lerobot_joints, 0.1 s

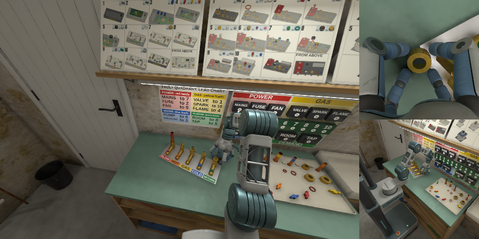R joints 4 -4 35 101 -9 59 -86, 565 20 26, -25 8 -96, -5 99 9, 52, tips 0 -35 157, 35 0 158, 0 35 157, -35 0 157. Torso joints 550. Base. Camera 25 180 735, 78 15 -61, 19 -98 0
{"j1.pos": 4.4, "j2.pos": -4.4, "j3.pos": 34.8, "j4.pos": 100.5, "j5.pos": -8.8, "j6.pos": 59.0, "j7.pos": -86.5, "grip.pos": 32, "thumb_x.pos": 0.0, "thumb_y.pos": -35.4, "thumb_z.pos": 157.3, "index_x.pos": 35.3, "index_y.pos": 0.0, "index_z.pos": 157.6, "middle_x.pos": 0.0, "middle_y.pos": 35.4, "middle_z.pos": 157.2, "ring_x.pos": -35.3, "ring_y.pos": 0.0, "ring_z.pos": 157.1, "t1.pos": 550.0, "forward.pos": 0.0, "left.pos": 0.0, "turn_left.pos": 0.0}

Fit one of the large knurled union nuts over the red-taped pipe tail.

{"j1.pos": 4.4, "j2.pos": -4.5, "j3.pos": 34.7, "j4.pos": 100.7, "j5.pos": -8.8, "j6.pos": 58.9, "j7.pos": -86.5, "grip.pos": 31, "thumb_x.pos": 0.0, "thumb_y.pos": -32.9, "thumb_z.pos": 157.3, "index_x.pos": 33.0, "index_y.pos": 0.0, "index_z.pos": 157.6, "middle_x.pos": 0.0, "middle_y.pos": 33.5, "middle_z.pos": 157.2, "ring_x.pos": -33.5, "ring_y.pos": 0.0, "ring_z.pos": 157.2, "t1.pos": 550.0, "forward.pos": 0.0, "left.pos": 0.0, "turn_left.pos": 0.0}
